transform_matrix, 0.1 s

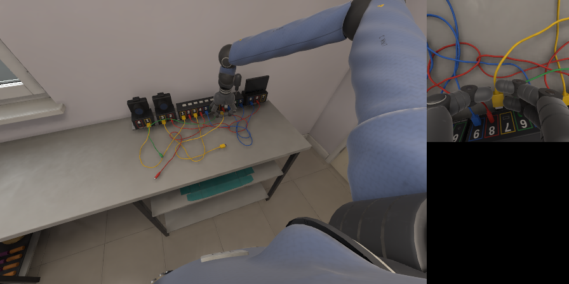R 838 -323 71, 14 0 -99, 32 95 4, 9, tips 0 -20 159, 15 5 160, -15 20 161. Base. Head -19 49. Camera 132 -32 709, 62 -21 -76, -32 -95 0
matrix: -0.938 0.316 0.140 0.838 0.320 0.948 0.000 -0.323 -0.133 0.045 -0.990 0.071; gripper: 0.009; thumb: 0.000 -0.020 0.159; index: 0.015 0.005 0.160; middle: -0.015 0.020 0.161
base: 0.000 0.000 0.000
head: -0.325 0.851

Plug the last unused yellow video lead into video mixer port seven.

matrix: -0.969 0.198 0.149 0.864 0.204 0.979 0.024 -0.325 -0.141 0.053 -0.989 0.063; gripper: 0.000; thumb: 0.000 -0.012 0.155; index: 0.015 -0.001 0.157; middle: -0.015 0.011 0.158
